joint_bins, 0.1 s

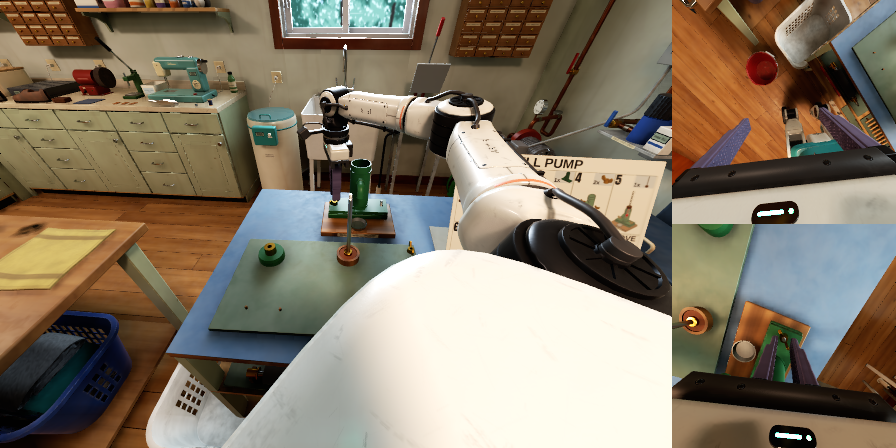R joints 99 67 -104 60 -84 87 -54, 482 -582 88, 1 0 -100, 72 -69 1, 22. L joints 119 43 -82 115 122 -105 78, 337 159 288, 0 0 -100, 0 -100 0, 128. Torso joints 377. Base. Head -55 40. Camera 119 -69 495, 44 -62 -64, -82 -58 0

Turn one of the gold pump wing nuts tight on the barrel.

128 128 127 129 129 126 115 45 128 128 128 128 128 128 128 255 128 128 128 128 128 128
